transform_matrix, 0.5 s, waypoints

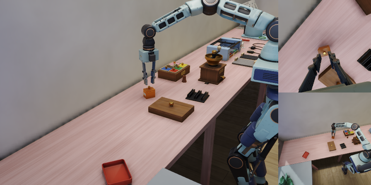R 628 230 876, 0 0 -100, -57 -82 0, 30. Base. Camera -99 1517 1504, 48 -77 -43, -86 -51 -3
matrix: 0.821 -0.572 0.000 0.628 -0.572 -0.821 0.003 0.230 -0.001 -0.002 -1.000 0.876; gripper: 0.030
base: 0.000 0.000 0.000

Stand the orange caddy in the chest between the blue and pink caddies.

matrix: 0.805 -0.594 -0.005 0.628 -0.594 -0.805 -0.003 0.230 -0.002 0.006 -1.000 0.856
